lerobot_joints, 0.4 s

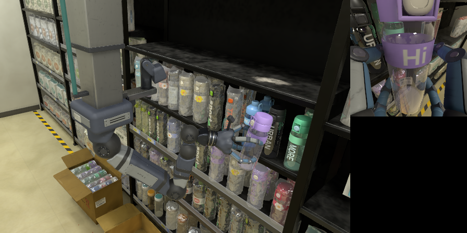R joints 45 47 131 0 -97 136, 397 -403 1232, 69 -70 -17, -58 -41 -70, 93, tips 0 -56 147, 53 2 147, 2 53 147, -53 -1 147. Torso joints 287. Base. Camera -455 -832 1768, 64 64 -42, 72 -70 2
{"j1.pos": 45.5, "j2.pos": 47.2, "j3.pos": 130.5, "j4.pos": -0.4, "j5.pos": -97.3, "j6.pos": 135.7, "grip.pos": 62, "thumb_x.pos": 0.0, "thumb_y.pos": -56.4, "thumb_z.pos": 146.6, "index_x.pos": 53.0, "index_y.pos": 2.1, "index_z.pos": 146.9, "middle_x.pos": 2.3, "middle_y.pos": 53.0, "middle_z.pos": 146.8, "ring_x.pos": -53.4, "ring_y.pos": -1.4, "ring_z.pos": 146.8, "t1.pos": 286.6, "forward.pos": 0.0, "left.pos": 0.0, "turn_left.pos": 0.0}

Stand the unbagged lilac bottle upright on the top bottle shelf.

{"j1.pos": 41.5, "j2.pos": 59.2, "j3.pos": 128.4, "j4.pos": 0.0, "j5.pos": -100.2, "j6.pos": 135.5, "grip.pos": 52, "thumb_x.pos": 2.0, "thumb_y.pos": -38.4, "thumb_z.pos": 144.6, "index_x.pos": 27.0, "index_y.pos": -15.9, "index_z.pos": 140.8, "middle_x.pos": -15.5, "middle_y.pos": 28.0, "middle_z.pos": 140.8, "ring_x.pos": -27.3, "ring_y.pos": 15.5, "ring_z.pos": 140.8, "t1.pos": 286.7, "forward.pos": 0.1, "left.pos": 0.0, "turn_left.pos": 0.0}
